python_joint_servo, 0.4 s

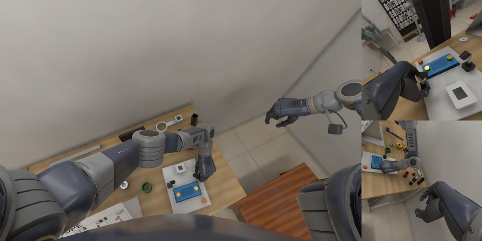R joints 87 78 -102 87 116 -66 -79, 400 -365 303, 0 0 -100, 36 93 0, 13, tips 15 27 124, 15 66 125, 7 44 74, -10 40 66, -21 39 60. L joints -39 46 -67 10 93 -81 -120, 254 -87 45, -14 20 -97, 94 33 -7, 15, tips 15 -26 125, 15 -67 125, 6 -44 71, -10 -41 62, -22 -39 58. Torso joints 830. Base. Head 0 60. Camera 100 -3 854, 49 0 -87, 0 -100 0
right.servo_j([1.511, 1.368, -1.786, 1.510, 2.020, -1.144, -1.373])
right.gripper.move(0.013)
right.move_thumb(0.015, 0.027, 0.124)
right.move_index(0.015, 0.066, 0.125)
right.move_middle(0.007, 0.044, 0.074)
right.move_ring(-0.010, 0.040, 0.066)
right.move_little(-0.021, 0.039, 0.060)
left.servo_j([-0.675, 0.804, -1.174, 0.177, 1.625, -1.415, -2.101])
left.gripper.move(0.015)
left.move_thumb(0.015, -0.026, 0.125)
left.move_index(0.015, -0.067, 0.125)
left.move_middle(0.006, -0.044, 0.071)
left.move_ring(-0.010, -0.041, 0.062)
left.move_little(-0.022, -0.039, 0.058)
torso.move(0.830)
base.move(0.000, 0.000, 0.000)
head.move(0.000, 1.052)

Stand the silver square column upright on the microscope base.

right.gripper.move(0.012)
right.move_index(0.015, 0.066, 0.126)
right.move_middle(0.007, 0.044, 0.075)
right.move_ring(-0.010, 0.040, 0.065)
left.servo_j([-0.655, 0.802, -1.181, 0.211, 1.616, -1.419, -2.081])
left.gripper.move(0.014)
left.move_index(0.015, -0.066, 0.125)
left.move_middle(0.007, -0.044, 0.074)
left.move_ring(-0.010, -0.041, 0.065)
left.move_little(-0.021, -0.039, 0.059)
head.move(0.002, 1.051)
